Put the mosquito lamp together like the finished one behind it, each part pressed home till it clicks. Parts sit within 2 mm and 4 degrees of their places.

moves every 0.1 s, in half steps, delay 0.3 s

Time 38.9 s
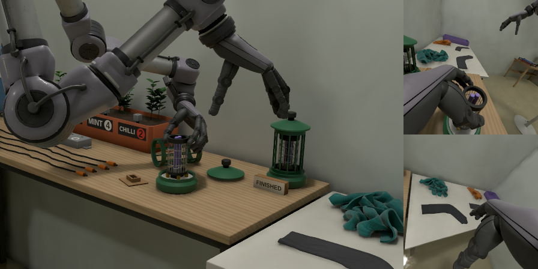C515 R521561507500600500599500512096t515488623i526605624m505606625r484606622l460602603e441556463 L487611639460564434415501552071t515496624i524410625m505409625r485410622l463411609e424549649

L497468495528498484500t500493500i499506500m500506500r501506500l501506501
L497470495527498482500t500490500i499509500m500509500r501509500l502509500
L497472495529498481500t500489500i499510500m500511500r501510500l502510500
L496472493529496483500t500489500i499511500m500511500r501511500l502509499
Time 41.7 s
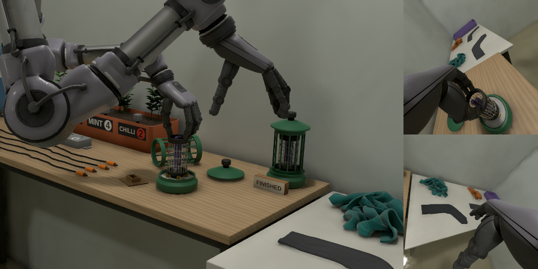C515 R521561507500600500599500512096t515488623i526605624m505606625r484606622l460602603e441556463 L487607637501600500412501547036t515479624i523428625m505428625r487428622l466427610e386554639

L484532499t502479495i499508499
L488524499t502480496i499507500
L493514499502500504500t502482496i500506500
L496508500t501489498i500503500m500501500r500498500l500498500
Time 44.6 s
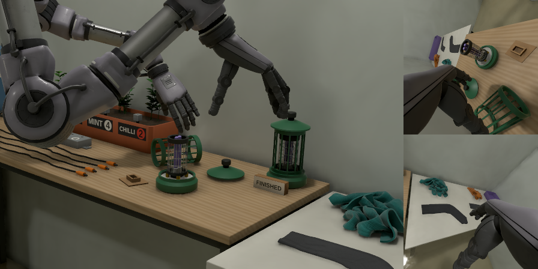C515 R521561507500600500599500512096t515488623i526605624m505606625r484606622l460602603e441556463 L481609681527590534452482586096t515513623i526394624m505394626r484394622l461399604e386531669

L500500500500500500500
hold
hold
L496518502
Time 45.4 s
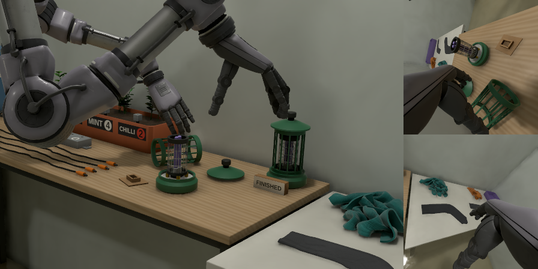C515 R521561507500600500599500512096t515488623i526605624m505606625r484606622l460602603e441556463 L479615685530588536456479587096t515513623i526394624m505394626r484394622l460398603e386534667

L490552507
L494540505
L496526504t500498500i500504501m500501499r500502500l500501501
L497516504m500500499r500504500l501503501
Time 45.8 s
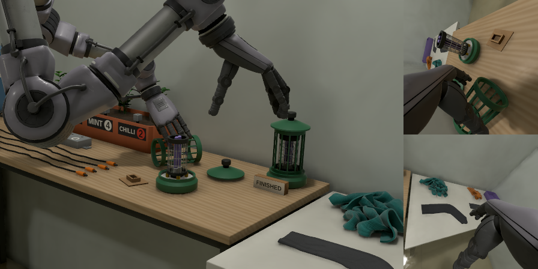C515 R521561507500600500599500512096t515488623i526605624m505606625r484606622l460602603e441556463 L477627686529589536456479587096t515513623i526394624m505394626r484394622l460398603e390541661

L499510503t500489503i499507502m500504500
L500506500t499498501i500501500m500503500
Li500499500l500502501
hold
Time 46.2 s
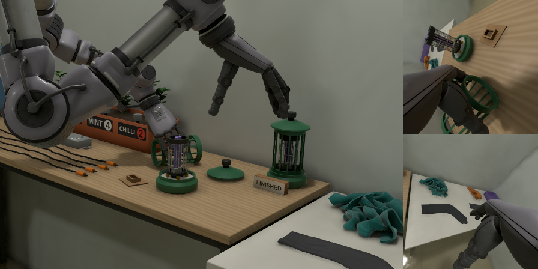C515 R521561507500600500599500512096t515488623i526605624m505606625r484606622l460602603e441556463 L476634687529589536456479587096t516511623i526397625m505395625r484396622l461400604e393544658

hold
hold
hold
hold
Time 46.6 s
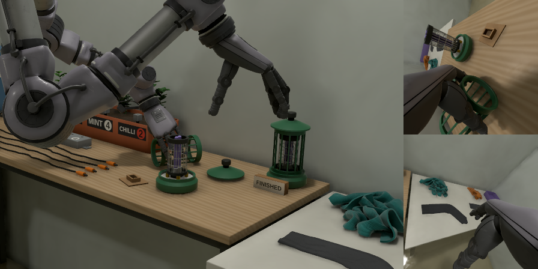C515 R521561507500600500599500512096t515488623i526605624m505606625r484606622l460602603e441556463 L476635687529589536456479587095t515508624i526398625m505398625r484398622l461402605e393545657

hold
hold
Lt500497500i500503500m500504500r500502500l503514504
Lt500495500i500505500m500506500r500504500l503516504
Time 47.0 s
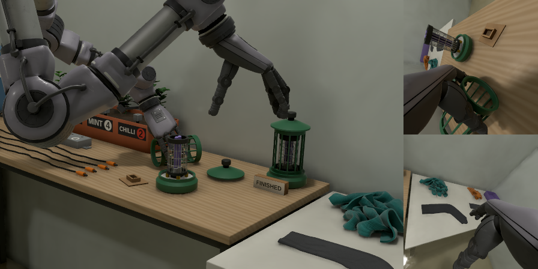C515 R521561507500600500599500512096t515488623i526605624m505606625r484606622l460602603e441556463 L476635687529589536456479587095t515508624i526398625m505398625r484398622l461403605e393545657

Lt500495500i500505500m500506500
Lt500495500i500504500m500506501r500504500l502507501
Lt500495500i500505500m500506500r500504500l501506500
Lt500499500i500499500m500505500r500504500
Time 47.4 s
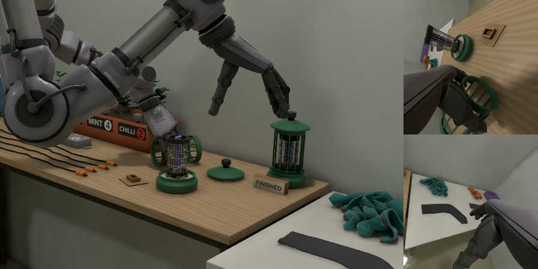C515 R521561507500600500599500512096t515488623i526605624m505606625r484606622l460602603e441556463 L476635687529589536456479587087t515504624i525402626m505402625r484400622l464416609e393545657

Li500499500m500505500r500504500l500499500
Lm500505500r500504500
Lm500505500r500504500
Lt500494501i500502500m500501500r500506500l498492500
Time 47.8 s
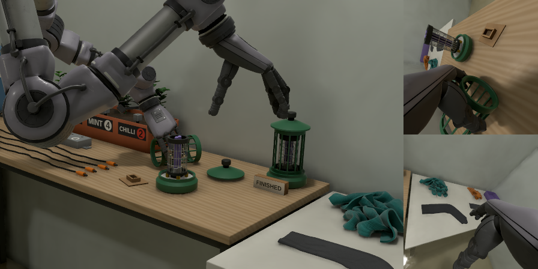C515 R521561507500600500599500512096t515488623i526605624m505606625r484606622l460602603e441556463 L476635687529589536456479587082t515503624i525403625m505409625r485405622l465422609e393545657

Lt500482501i499508501m500503500r500504500
Lt501470500i499514501m500506499r500502500l499495500
L500494500t501467499i499515501m500508499r500503500l500501500
L500482500498500501500i499516501m500511499r500504500
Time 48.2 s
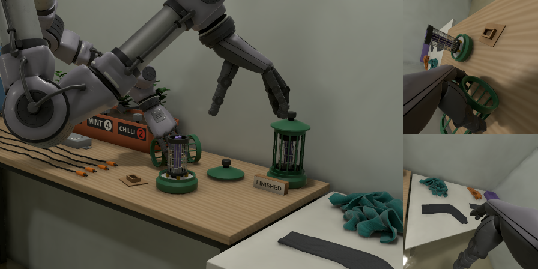C515 R521561507500600500599500512096t515488623i526605624m505606625r484606622l460602603e441556463 L476635687529589536456479587080t515503624i525404625m505411625r485409622l464414610e393545657

L501464497494496505500r500505500
L504444494485492510500
L506432486478488513500i499516501
L509428482475484517500
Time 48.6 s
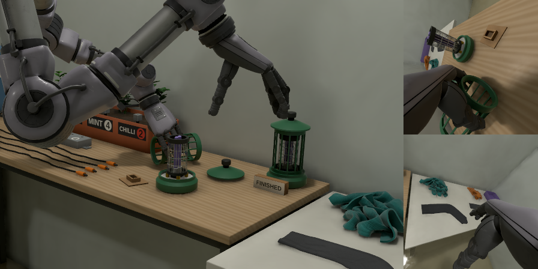C515 R521561507500600500599500512096t515488623i526605624m505606625r484606622l460602603e441556463 L476632687528589535456479587077t515500624i525405625m505410625r485407622l464416611e392544658

L510436479473484518500
L510442479471484519500
L508444480471484519500
L509446482471484519500
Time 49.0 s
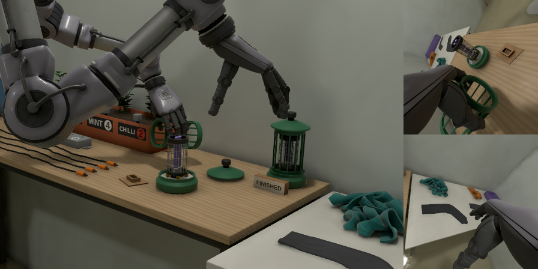C515 R521561507500600500599500512096t515488623i526605624m505606625r484606622l460602603e441556463 L477617683515596523449488585077t515500624i525405625m505410626r485407622l464417611e391536666

L507452483471484519500
L509452482471484519500
L509452482471484519500
L508454480471482519500
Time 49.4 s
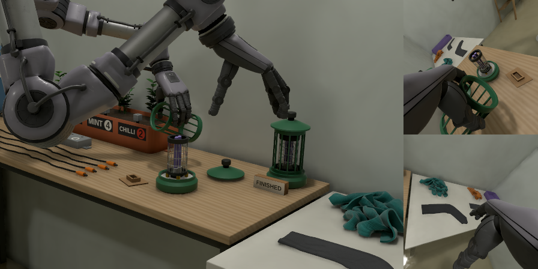C515 R521561507500600500599500512096t515488623i526605624m505606625r484606622l460602603e441556463 L478606678499600502440498580077t515500624i525405625m505410626r485407622l464417611e394530672

L506456481473484518500t503469498
L506458481473484518500
L508458480473484518500
L509460478471484519500
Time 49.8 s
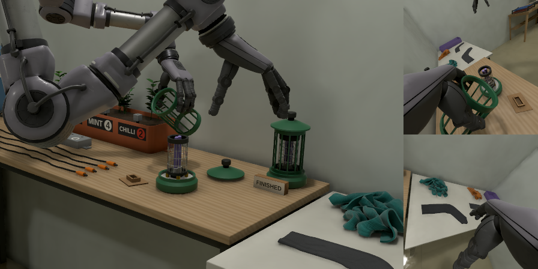C515 R521561507500600500599500512096t515488623i526605624m505606625r484606622l460602603e441556463 L479595673486597480430504571077t515500624i525405625m505410626r485407622l464417611e398527675

L508462476471484519500
L508462471471484519500
L507464470473484518500
L510468466473484518500
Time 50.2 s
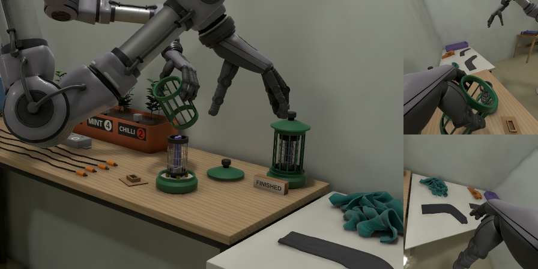C515 R521561507500600500599500512096t515488623i526605624m505606625r484606622l460602603e441556463 L480586667476588458421508561077t516499624i525405625m505410626r485407622l464417611e402525676

L510472462473484518500
L511478454473484518500
L511488447473484518500
L512498440471484517500
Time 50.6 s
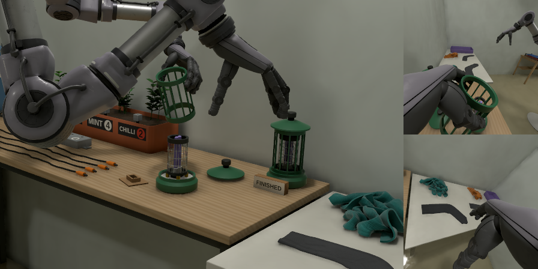C515 R521561507500600500599500512096t515488623i526605624m505606625r484606622l460602603e441556463 L482577659471573438413507549077t516499624i525405625m505410626r485407622l464417611e403525677

L512508440472484516500
L511518445479486515500
L508526458483490511500
L505526479490494507500
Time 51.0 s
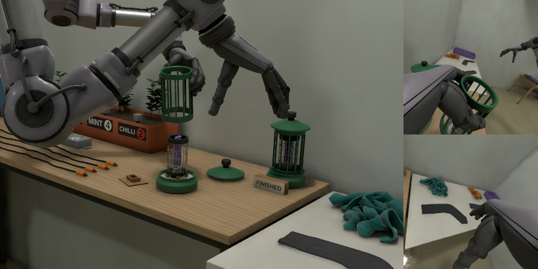C515 R521561507500600500599500512096t515488623i526605624m505606625r484606622l460602603e441556463 L485574647471554421407504536077t516499624i525405625m505410626r485407622l464416611e402528674

L502518495495496503500
L500508500
hold
hold
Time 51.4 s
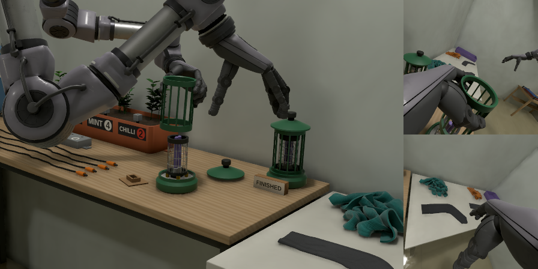C515 R521561507500600500599500512096t515488623i526605624m505606625r484606622l460602603e441556463 L486579639473542414405500530077t516499624i525405625m505410626r485407622l464416611e402536668

L504502500502516495500
L506510499502528490500
L507524496501520493500
L501540497
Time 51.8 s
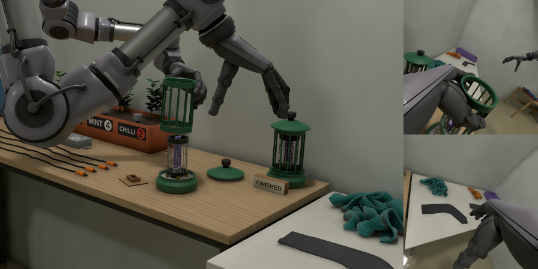C515 R521561507500600500599500512096t515488623i526605624m505606625r484606622l460602603e441556463 L486580639472542414405501531077t516499624i525405625m505410626r485407622l464416611e402537667

L498558501
L501572502
L502576499
L500574500502500499500t501471499i499517501m500512498r500506501
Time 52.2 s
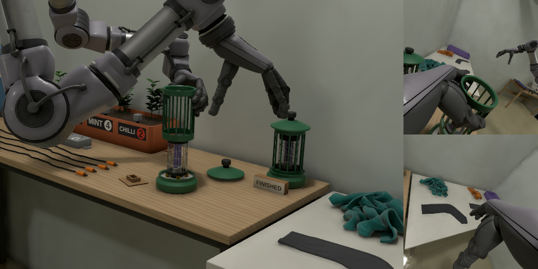C515 R521561507500600500599500512096t515488623i526605624m505606625r484606622l460602603e441556463 L487587639464544418409505542077t516499624i525405625m505410626r485407622l464416610e411542662

L500560500
L500544500
L501530502t502470499r500505500
L500518500
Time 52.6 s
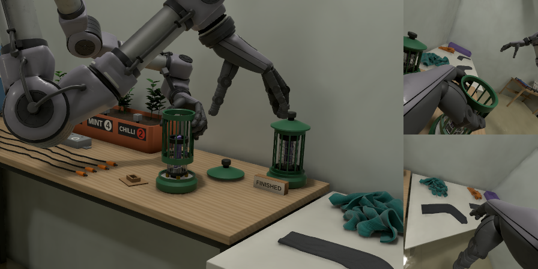C515 R521561507500600500599500512096t515488623i526605624m505606625r484606622l460602603e441556463 L487603639464544417409505542077t515499624i525405625m505410626r485407622l464416610e421547654

L500508500
hold
hold
hold
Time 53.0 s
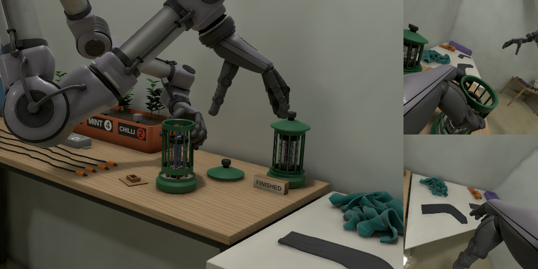C515 R521561507500600500599500512096t515488623i526605624m505606625r484606622l460602603e441556463 L487609639464544418409505542077t515500624i525405625m505410625r485407622l464415610e427547651

L500504500
L500508500499502498500
L502510499
L502510499
L500510500
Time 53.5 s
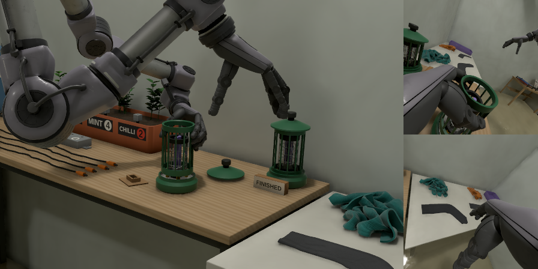C515 R521561507500600500599500512096t515488623i526605624m505606625r484606622l460602603e441556463 L487610639464544418409505542077t515500624i525405625m505410625r485407622l464415610e428547651

L500510500
L500508500
L500508500
L501510502
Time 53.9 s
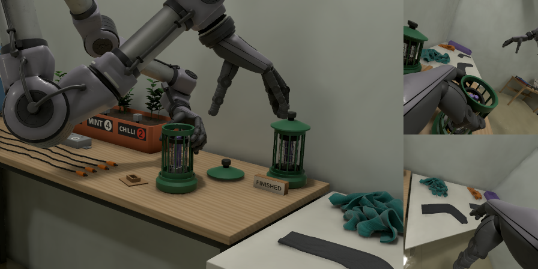C515 R521561507500600500599500512096t515488623i526605624m505606625r484606622l460602603e441556463 L487612638464544418410506543077t515500624i525405625m505410625r485408622l464415610e432546650

L500512500
L500500500500500500500
L497498499
Lt498470498i499516501m500511498
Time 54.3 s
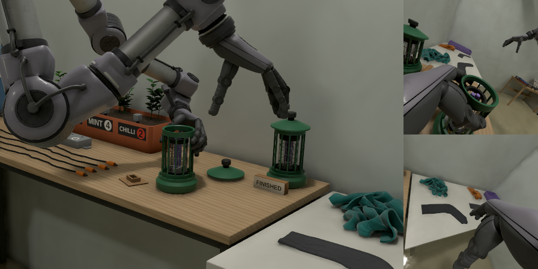C515 R521561507500600500599500512096t515488623i526605624m505606625r484606622l460602603e441556463 L487613639464544418410506543077t517500624i525405625m505410625r485408622l464415610e437544649

hold
hold
hold
Lt499472499i499516501
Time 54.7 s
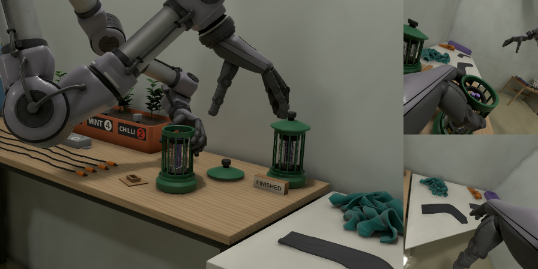C515 R521561507500600500599500512096t515488623i526605624m505606625r484606622l460602603e441556463 L487613639464544418410506543077t517499624i525405625m505410625r485408622l464415610e436545649

L500500500501500502500t499486501i500507501m500505500r500502500l500499500
Lt501500500i500499500m500499500r500499500l500499500
Lt501500500
Lt501500500m500499500
Lt499500500i500500501m500498500r500499500l500499500
Lt499501500i500499500m500498500r500498500l500498499
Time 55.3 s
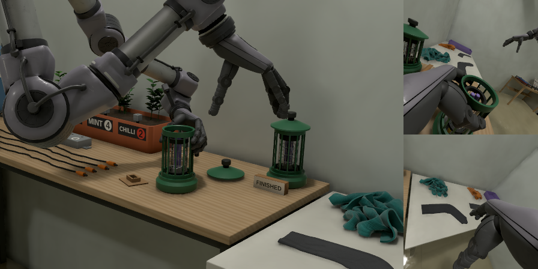C515 R521561507500600500599500512096t515488623i526605624m505606625r484606622l460602603e441556463 L487613639464544418410505543078t516500624i525404625m505410625r485407622l464414610e436545649

Lt499505500i500496500m500494500r500495500l499494498
Lt499508500i501493499m500491500r499493500l498489496
Lt499506500r500495500
Lt499500500i500499500m500497500r500499500
L500494500t499500500i500499500m500497500r500498500l499496498
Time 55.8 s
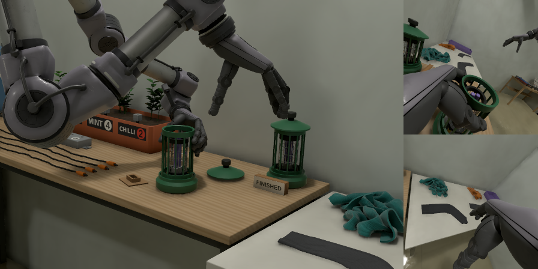C515 R521561507500600500599500512096t515488623i526605624m505606625r484606622l460602603e441556463 L487613639464544418410505543085t516503624i525400625m505407625r485404622l463412609e436545649

L500482500t500503499m500494500r499494500l499495497
L498470501502500495500i500499500
L498460501507500487500
L497460499513500482500
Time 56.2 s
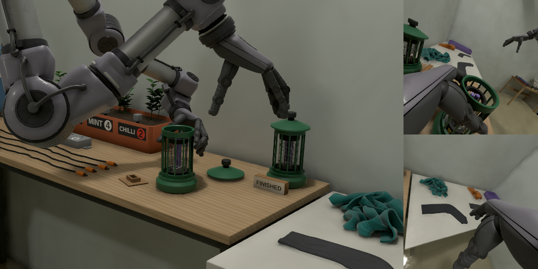C515 R521561507500600500599500512096t515488623i526605624m505606625r484606622l460602603e441556463 L487612639464544418410505543095t515508624i526395625m505400626r484399622l461402606e435545650

L496464497517502476500
L496470497514502475500
L499474498513502478500
L499478498512500483500
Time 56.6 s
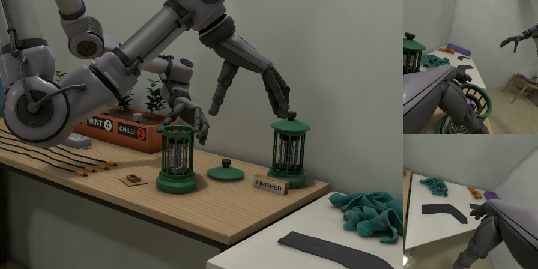C515 R521561507500600500599500512096t515488623i526605624m505606625r484606622l460602603e441556463 L487605639467552421411510544096t515512623i526395624m505394626r484393622l461401605e420547653

L499480498507500487500
L499486498504500491500
hold
L500500500500500500500
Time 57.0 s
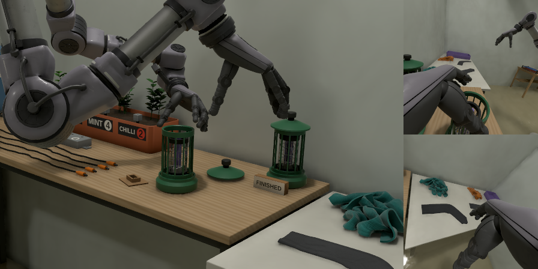C515 R521561507500600500599500512096t515488623i526605624m505606625r484606622l460602603e441556463 L487600638476565428414520547096t515512623i526394624m505394626r484393622l461401605e409545658

hold
hold
hold
Lt505498501i500498499m500499500
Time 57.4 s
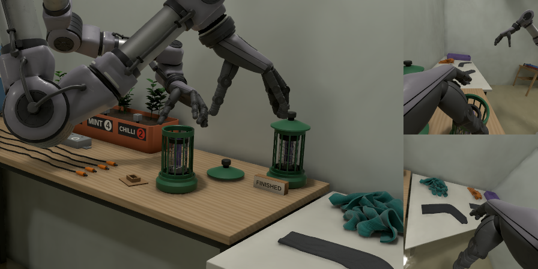C515 R521561507500600500599500512096t515488623i526605624m505606625r484606622l460602603e441556463 L487598638478568430415522547096t515512623i526394624m505394626r484393622l461401605e407544659

Lt532478502i501492497m500491499r500497499l499496498
Lt556447490i503477487m500478494r499488496
Lt553420470i503470480m500468488r498479490l497489493
Lt517412454i503474479m500469484r497470481l496483487
Lt485432460i502485486m500476483l496484486
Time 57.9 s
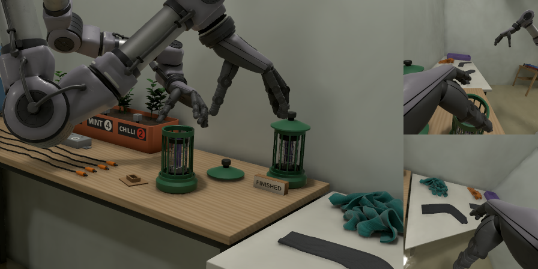C515 R521561507500600500599500512096t515488623i526605624m505606625r484606622l460602603e441556463 L487598638478568430415522547096t535501625i526389622m505388625r484392621l461400604e407545659

Lm500487489r499488491l497489489
Li500497496m500493493r499493493l499495494
Lt493496499l499497496
L500496496503500496500
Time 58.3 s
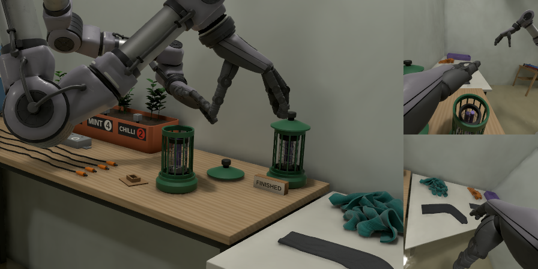C515 R521561507500600500599500512096t515488623i526605624m505606625r484606622l460602603e441556463 L487598638478568430415522547033t567404578i530359600m505351607r481361603l457383592e407545659

L499492489505502488500i500499499
L497502486511502481500
L498520483516502474500
L496534479519502470500
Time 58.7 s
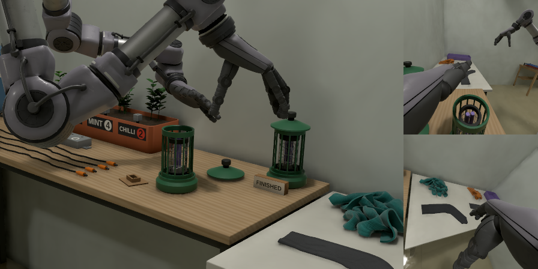C515 R521561507500600500599500512096t515488623i526605624m505606625r484606622l460602603e441556463 L487597638480569431415523548029t556396575i530357597m505347602r480356598l457382590e406544659

L498538479519502470500
L498536479520502472500
L497536481521502471500
L495540482520502472500
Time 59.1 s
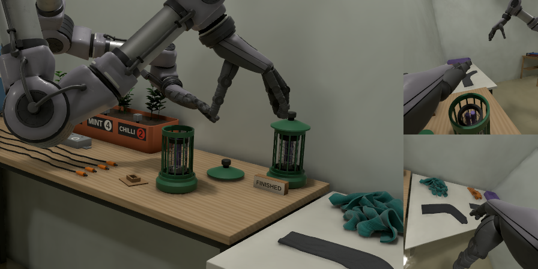C515 R521561507500600500599500512096t515488623i526605624m505606625r484606622l460602603e441556463 L487603634493580440422533553029t556396575i530357597m505347602r480355598l457382590e400545658

L496544484520502474500
L499542489517500480500
L500534496510500488500
L500526500
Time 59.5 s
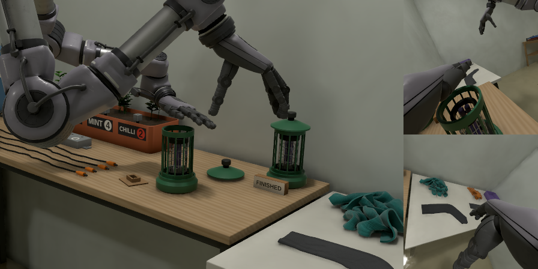C515 R521561507500600500599500512096t515488623i526605624m505606625r484606622l460602603e441556463 L487612630510587453430540559029t556396575i530357597m505347602r480355598l457382590e395549653

L500518500
L499516498
L497514499
L495516498l499497496
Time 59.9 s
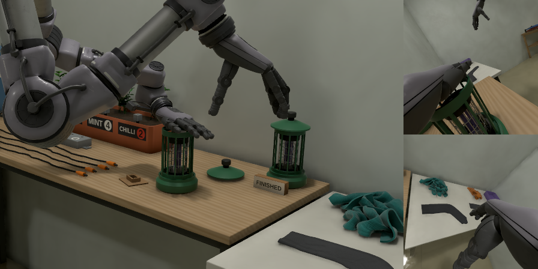C515 R521561507500600500599500512096t515488623i526605624m505606625r484606622l460602603e441556463 L487619630517589458434542562029t556396575i530357597m505347602r480355598l457382590e394552648

L491520496499500503500
L488526495l499496495
L487532493
L487532491l499497495
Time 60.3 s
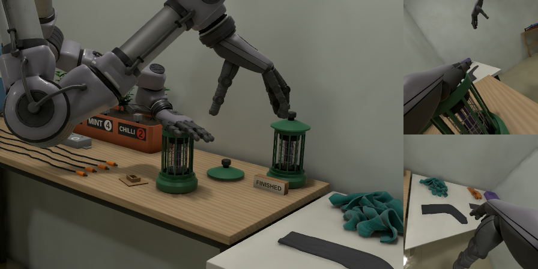C515 R521561507500600500599500512096t515488623i526605624m505606625r484606622l460602603e441556463 L487620630518590459434542563029t556396575i530357597m505347602r480355598l456381589e395552647

Ll499497495
L487526493
L490516494l499498495
L493508495l499498495
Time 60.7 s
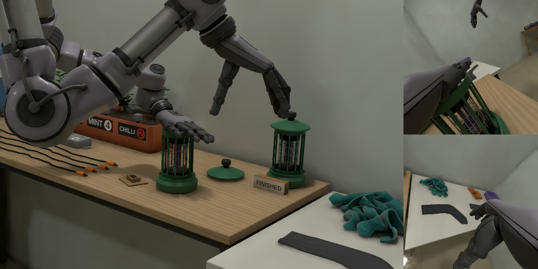C515 R521561508500600500599500512096t515488623i526605624m505606625r484606622l460602603e441556463 L487621630517590460434541563029t555396574i530357597m505347602r480355598l456379586e395553647

L496502497l499497494
L497496499496500500500t501500500l499497494
L499488498l499497493
L499486498l499497493
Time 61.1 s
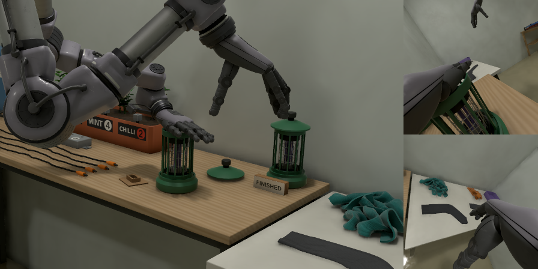C515 R521562507500600500599500512096t515488623i526605624m505606625r484606622l460602603e441556463 L487620630517590460434540563029t555396575i530357597m505347602r480355598l456377585e395553647

Lt499500500l500499497
L500496500t501500500l500500501
Lt499500500
L500500500t500500499
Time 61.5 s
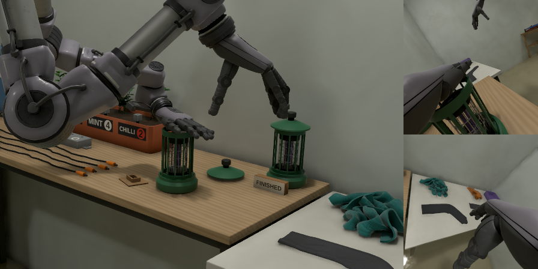C515 R521561507500600500599500512096t515488623i526605624m505606625r484606622l460602603e441556463 L487618629517589458434541562029t556396574i530357597m505347602r480355598l455375581e394552648

L500492500t499500500l500502502
L500478500l501502503
L513466512506500499500
L537460528516502496500
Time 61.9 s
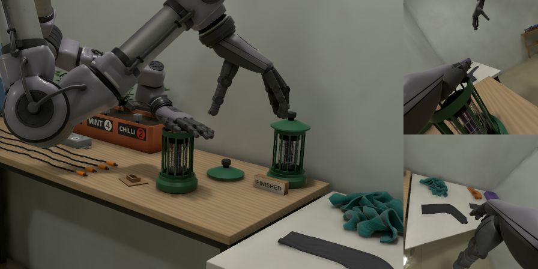C515 R521561507500600500599500512096t515488623i526605624m505606625r484606622l460602603e441556463 L487618629517589458434542562029t555396574i530357597m505347602r480355598l455376583e394551648

L557464543525506492500l500500499
L565482550529508490500l500499498
L566496552530508489500l500500499
L563502549532506488500l500500501
